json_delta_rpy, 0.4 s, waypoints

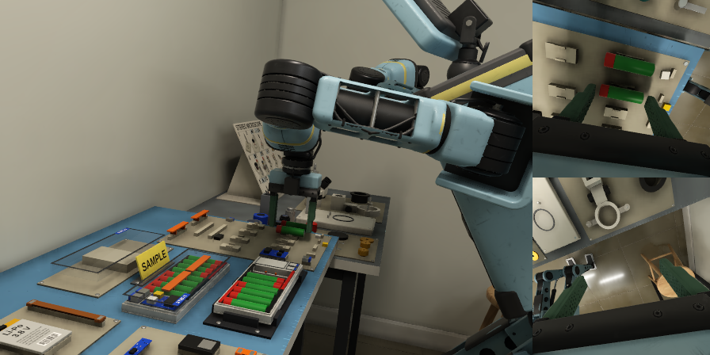R 305 -546 205, 0 0 -100, 0 -100 0, 110. L 445 108 34, 0 0 -100, -99 -14 0, 75. Base. Camera 80 1151 341, 38 -91 -18, -91 -40 9

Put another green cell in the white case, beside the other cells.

{"left": {"position": {"x": 0.0, "y": 0.0, "z": 0.7}, "grip": 0.54}, "base": {"forward": 0.1, "left": 0.0, "turn_left": 0.0}}
